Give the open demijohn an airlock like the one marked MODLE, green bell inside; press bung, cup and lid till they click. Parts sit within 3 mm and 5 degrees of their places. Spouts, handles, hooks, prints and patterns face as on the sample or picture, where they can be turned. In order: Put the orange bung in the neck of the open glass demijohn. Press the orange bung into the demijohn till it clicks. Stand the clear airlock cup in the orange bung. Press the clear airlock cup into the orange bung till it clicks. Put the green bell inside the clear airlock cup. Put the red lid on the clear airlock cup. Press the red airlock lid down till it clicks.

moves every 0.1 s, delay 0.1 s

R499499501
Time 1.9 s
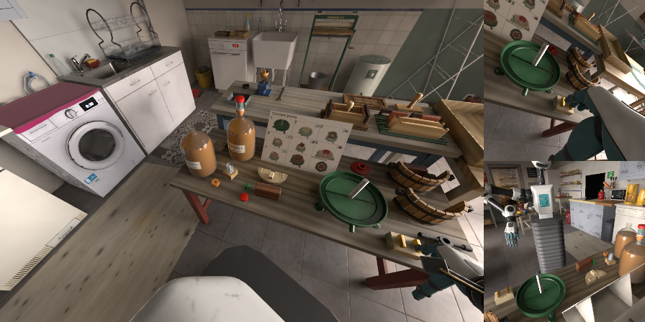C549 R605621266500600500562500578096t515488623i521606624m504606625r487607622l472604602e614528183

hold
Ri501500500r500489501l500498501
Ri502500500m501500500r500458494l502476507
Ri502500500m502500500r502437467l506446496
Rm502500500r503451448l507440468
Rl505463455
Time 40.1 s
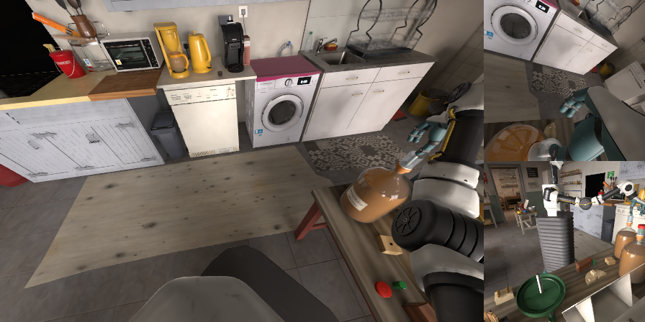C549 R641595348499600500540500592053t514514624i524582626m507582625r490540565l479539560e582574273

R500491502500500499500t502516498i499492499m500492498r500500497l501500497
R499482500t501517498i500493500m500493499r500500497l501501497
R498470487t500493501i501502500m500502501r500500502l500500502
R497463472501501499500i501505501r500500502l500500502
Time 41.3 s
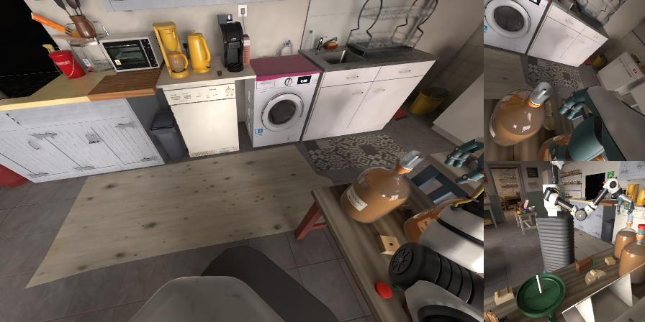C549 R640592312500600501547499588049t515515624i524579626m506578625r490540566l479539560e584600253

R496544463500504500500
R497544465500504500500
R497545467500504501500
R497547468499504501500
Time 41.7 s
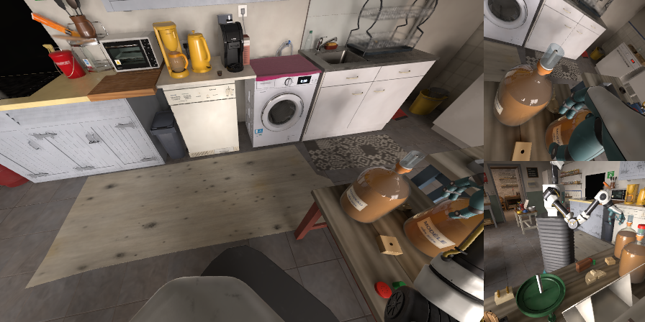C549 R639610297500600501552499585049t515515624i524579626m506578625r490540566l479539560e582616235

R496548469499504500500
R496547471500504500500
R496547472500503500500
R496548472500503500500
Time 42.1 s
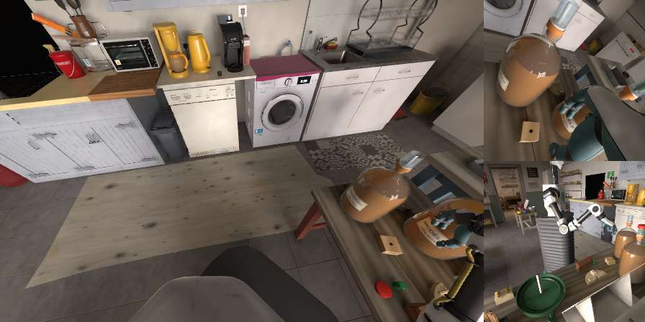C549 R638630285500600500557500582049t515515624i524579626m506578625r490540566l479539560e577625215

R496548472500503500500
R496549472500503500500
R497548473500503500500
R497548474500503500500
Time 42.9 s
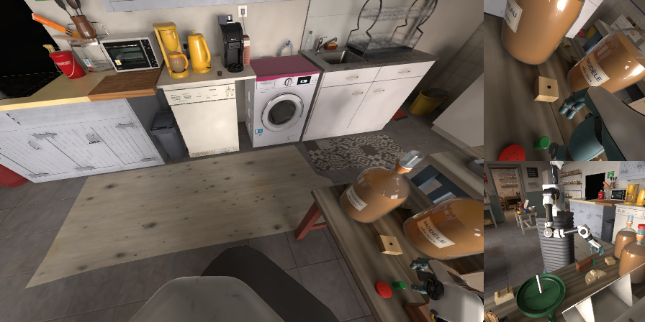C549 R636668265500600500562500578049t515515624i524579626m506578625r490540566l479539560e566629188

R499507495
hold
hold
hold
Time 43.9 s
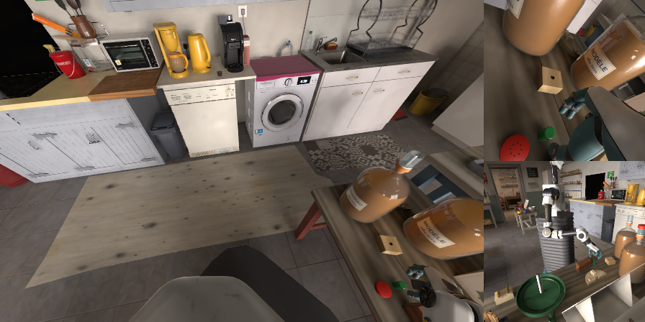C549 R636671263500600500562500578049t515515624i524579626m506578625r490540566l479539560e565629187

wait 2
R499506501t500505500i500494500m500495500
R499514502
R499520502t500505500i500494500m500495500
R500520501t500504500i500494500m500495500
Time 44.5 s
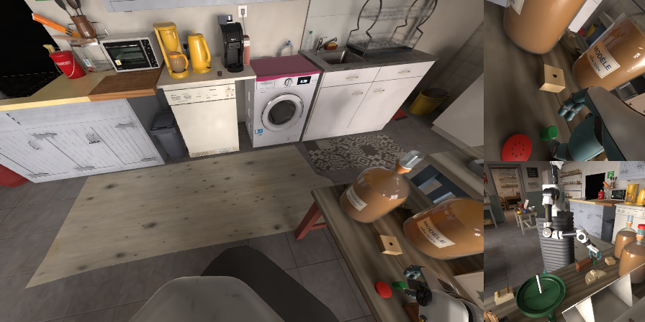C549 R636676263500600500562500578039t515519624i524573626m506573625r490540566l479539560e564630189

R499516500t500504500i500494500m500495500
R499511500i500493500m500495500
Rt499504500i500493500m500495500
Rt499504500i500493499m500495500
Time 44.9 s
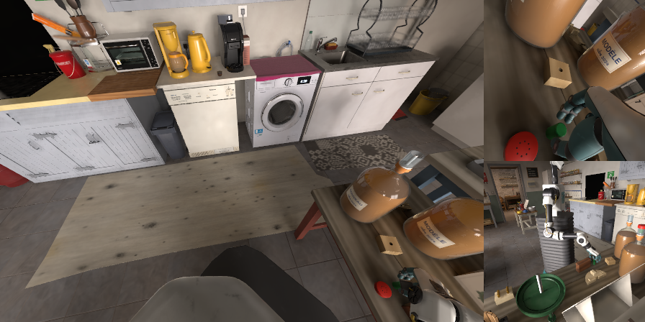C549 R636682263500600500562500578029t516523624i524566626m506568625r490540566l479539560e563630190

Rt500504500i500493499m500495500
Rt500504500i500494500m500495500
Rt500505500m500495500
Rt500499500i499501500m500495500
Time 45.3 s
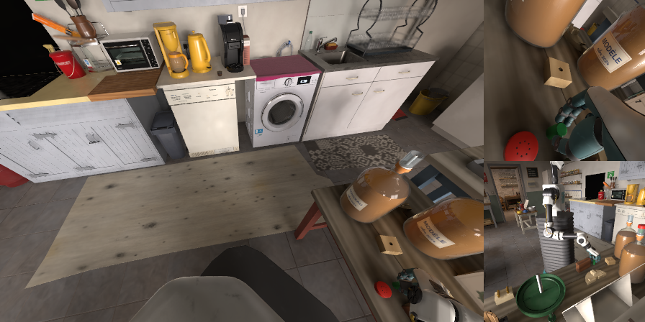C549 R636682264500600500562500578018t515527625i525558626m506561625r490540566l479539560e563630190

Rt500499500m500498500
Rt501507499i499495499m500499499l500500499
Rt501513497i499493498m500498498r500500497l500500497
Rt501508498i500495499m500499499l501500497
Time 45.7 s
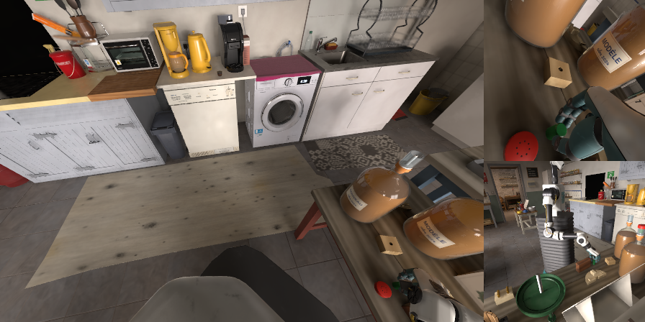C549 R636682263500600500562500578016t515528625i524558626m506560625r490540565l478539559e563630190

Rt501508498i499495499m500498499r500500497
Rt501508498i499494498m500496498r500500497l501501498
Rt501509498l500500498
R499495501r500500497l500500498
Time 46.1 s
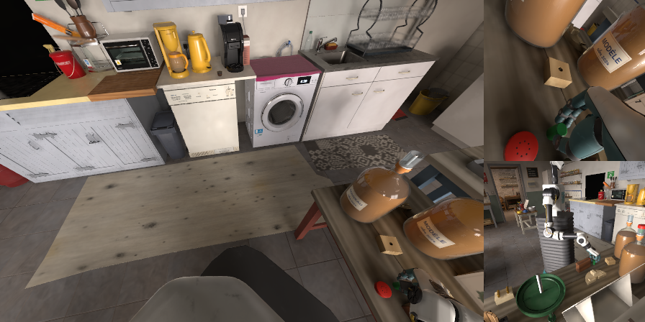C549 R636682263500600500562500578016t514528624i524557626m506560625r490540561l479540556e563630190

R499488501t502510498r500500497l500500498
R500474504m500497499l500501498
R500461509500499500500r500501498l500501498
R501450515500498500500
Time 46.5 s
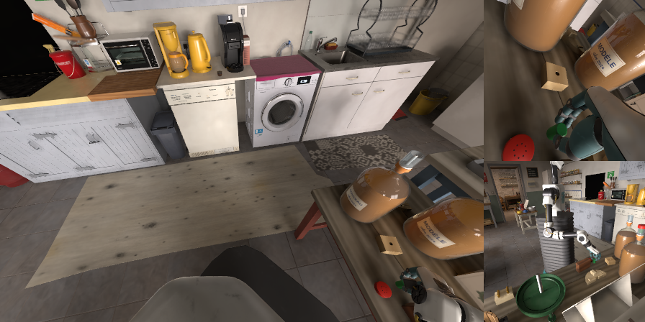C549 R636673265500600500562500579016t514528624i524557626m506560625r490540558l479540553e565629190

R500446520500497500500
R501445523500496500500t503510498r499501499l500501499
R501446525500496501500
R501446526500496501500
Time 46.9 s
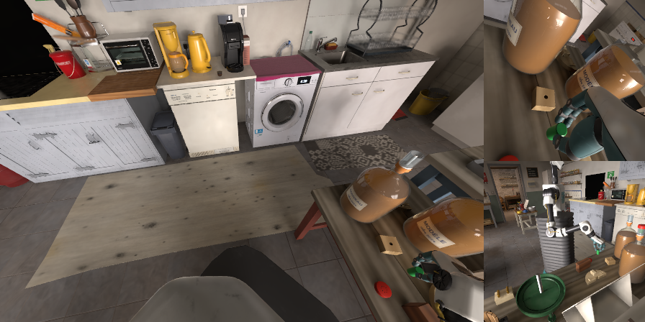C549 R637652274500600500558500581016t515528624i524558626m506560625r490541557l478541552e572628198

R500447527500496500500i498493498r500501499
R500448528500496500500
R500448529500496500500r500502499l500500499
R500449529500496500500m500496499
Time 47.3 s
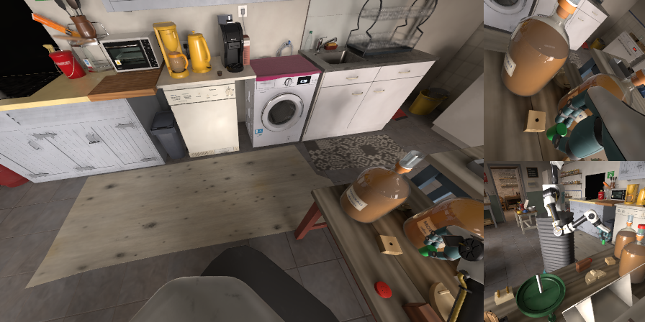C549 R637631285500600500554500584016t515528625i524558626m506560625r490542556l478542551e578624215

R500450530500495500500t502511497
R500451531500495500500
R500450533500496500500
R499451535500496500500i499492497
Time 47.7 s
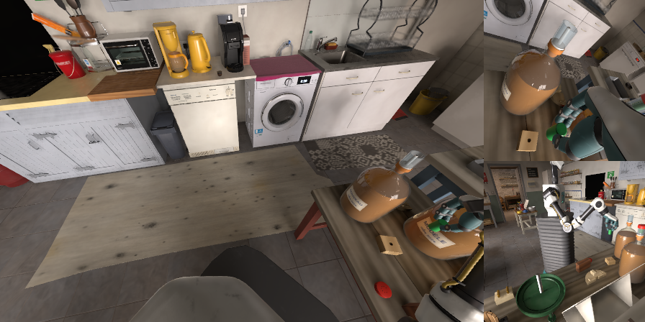C549 R638612297499600500548500588015t515528624i524558626m507560625r490543556l478542551e582615236

R499453537500496499500
R499456538500496499500
R499458540500497499500
R498462543500497500500
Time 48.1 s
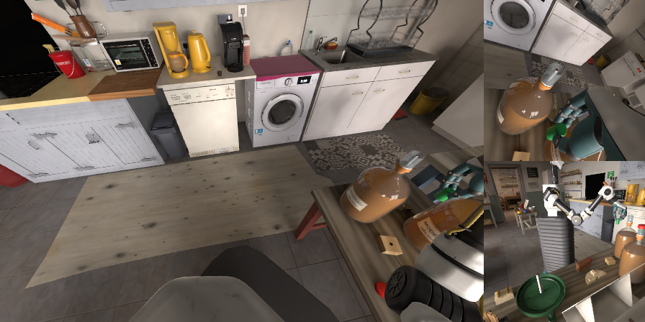C549 R638595312500600500543500590015t515528624i525557626m507560625r490543556l478542551e584600254

R497467548500497500500t502512497
R496475549m499496498
R496483549501498499500
R497491540
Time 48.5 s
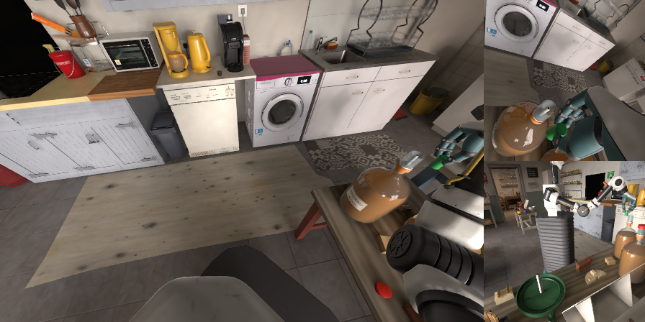C549 R637585331499600500540501592015t515528624i525557626m506559625r490543556l478542551e582583267

R498495527
R498498515
hold
hold
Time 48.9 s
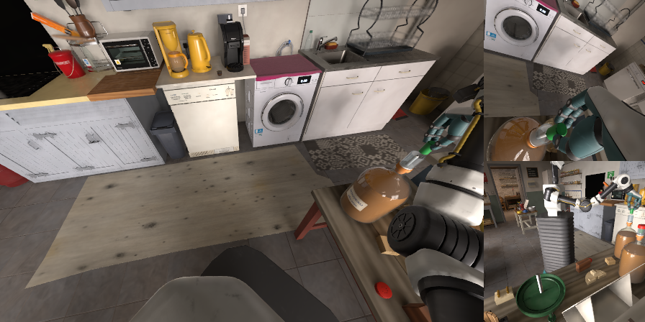C549 R637584339500600500540500592015t515528624i525557626m506559625r490543556l478542551e580578271

hold
R498499500
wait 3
R498498499t503512497i498492497
hold
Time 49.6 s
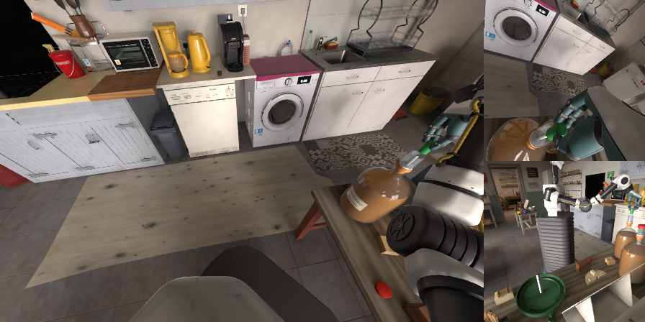C549 R637584339500600500540500592015t515528624i525557626m506559625r490543556l478542551e580578271

hold
hold
R498503500501500500500
R497507500
R497509500501500501500
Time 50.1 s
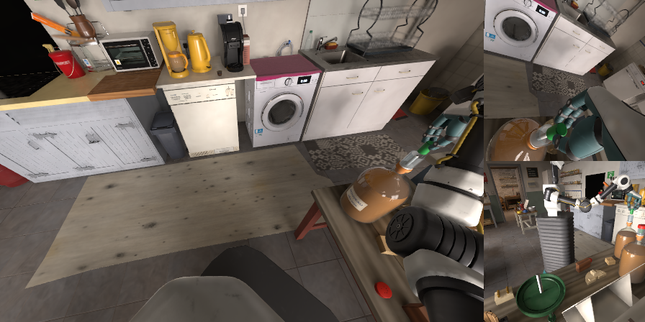C549 R636586339500600501540499592015t515528624i524557626m506559625r490543556l478542551e580580270

R498508500
R499510500
R498511500
R498512499
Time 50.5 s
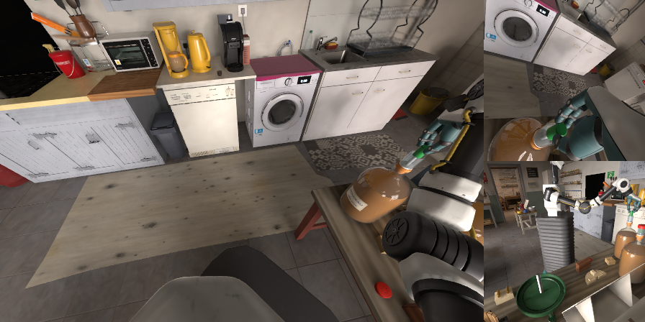C549 R636590339499600502540499592015t515528624i524557626m506559625r490543556l478542551e579582269

R498510499
R499505500i497491497m501497499
hold
hold
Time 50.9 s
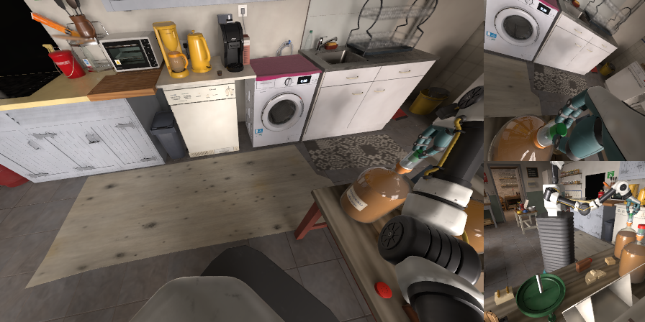C549 R636593339499600502540499592015t515528624i524557626m507559625r490543556l478542551e579584269

R498498499
hold
hold
Rt501506499i499495499m500499500
Rt499500500i500499500m500499500
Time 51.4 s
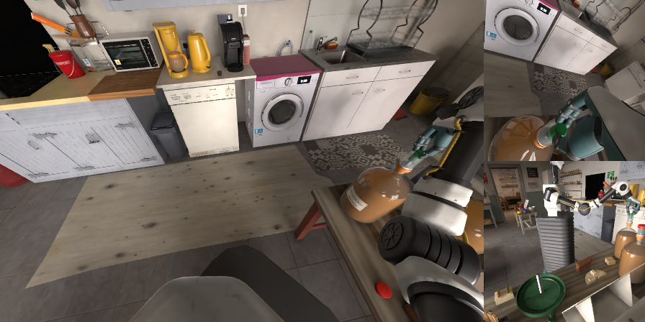C549 R636593339499600502540499592015t515528624i523558626m507559625r490543556l478542551e579585269

Rt500498500i500502500m500502500
Rt500496500i500504500m500504500
Rt501491499i501516499m500512499r500499502l500499501
Ri500514499m500511500r500496504l501498505
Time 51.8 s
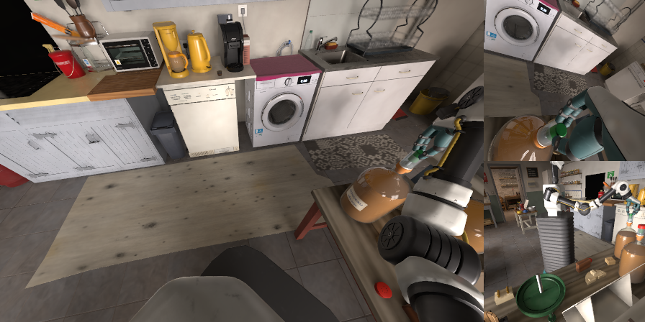C549 R636593339499600502540499592023t515524625i523561626m507563625r490543556l478542551e579585269

Rt500498500i500509499r500499505l501499504
Rr500499503l501498504
R498493500r500501504l501499504
R498485500i500499500l500499504
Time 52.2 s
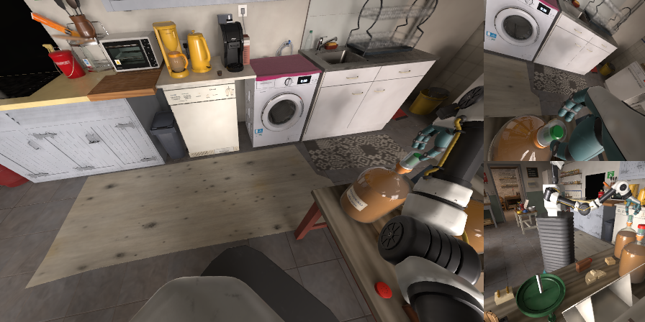C549 R636593339499600502540499592038t515520624i524573625m507572625r490541561l479539556e579584269

R498478500t500501500r500501503
R498477500r500500502
R498481500
Rr500499501
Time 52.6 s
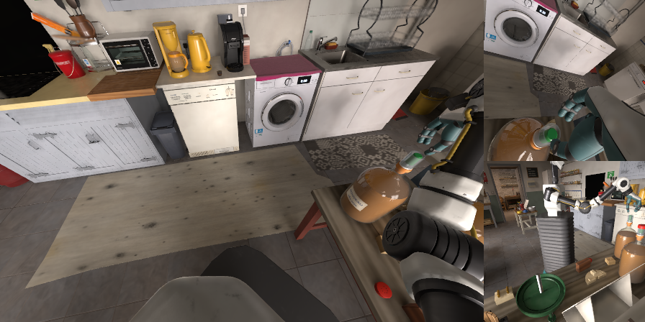C549 R636586339499600502540499592036t515521624i524572625m507572625r490541565l478539559e580579270

Rr500499501
R499499499
hold
hold
R498498500
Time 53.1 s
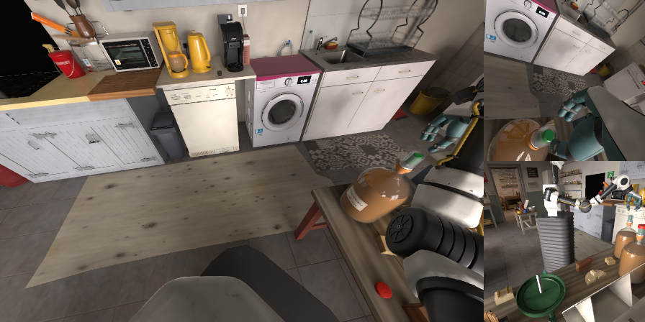C549 R636585339499600502540499592036t515521624i524572625m507572625r490540566l478539559e580579270

R500498496t500488500i500512500m499512500
R503497490t500482500i500518500m499518500
R508496476500498499500
R513497462500497499500m500507500
R513502451500495500500
